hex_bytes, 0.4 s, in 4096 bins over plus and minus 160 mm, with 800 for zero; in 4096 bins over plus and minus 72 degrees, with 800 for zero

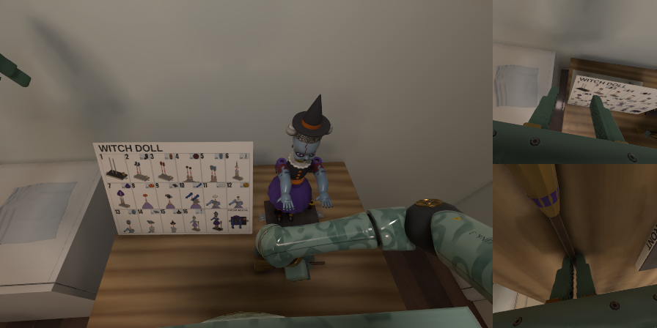R 173 664 158, 52 86 2, -5 0 100, 6. L -418 205 350, 2 94 35, 100 -1 -4, 45. Base. Head -3 52. Camera 680, 0 79 61, 100 0 0

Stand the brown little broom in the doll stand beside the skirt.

6B97A26B577987B8E9FFF800800800800800800969800800800800800
